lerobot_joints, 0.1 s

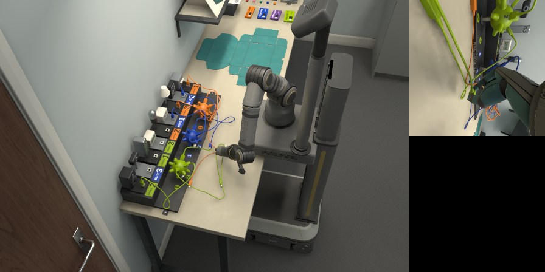R joints -59 33 17 119 -60 76 98, 262 222 52, 5 -70 -72, 100 8 0, 2, tips 13 29 104, 13 51 105, 6 37 54. Torso joints 573. Base. Camera -46 1292 1491, 22 -60 -77, -96 -27 -7
{"j1.pos": -59.4, "j2.pos": 32.6, "j3.pos": 17.1, "j4.pos": 119.4, "j5.pos": -59.8, "j6.pos": 76.5, "j7.pos": 97.6, "grip.pos": 2, "thumb_x.pos": 13.2, "thumb_y.pos": 29.5, "thumb_z.pos": 103.8, "index_x.pos": 13.2, "index_y.pos": 50.8, "index_z.pos": 104.8, "middle_x.pos": 5.5, "middle_y.pos": 36.7, "middle_z.pos": 54.2, "t1.pos": 572.6, "forward.pos": 0.0, "left.pos": 0.0, "turn_left.pos": 0.0}

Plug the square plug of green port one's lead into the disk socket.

{"j1.pos": -59.1, "j2.pos": 29.5, "j3.pos": 17.8, "j4.pos": 119.8, "j5.pos": -58.4, "j6.pos": 77.9, "j7.pos": 95.1, "grip.pos": 0, "thumb_x.pos": 13.2, "thumb_y.pos": 37.5, "thumb_z.pos": 100.8, "index_x.pos": 14.2, "index_y.pos": 42.8, "index_z.pos": 101.8, "middle_x.pos": 5.5, "middle_y.pos": 37.6, "middle_z.pos": 53.0, "t1.pos": 572.6, "forward.pos": 0.0, "left.pos": -0.1, "turn_left.pos": 0.0}
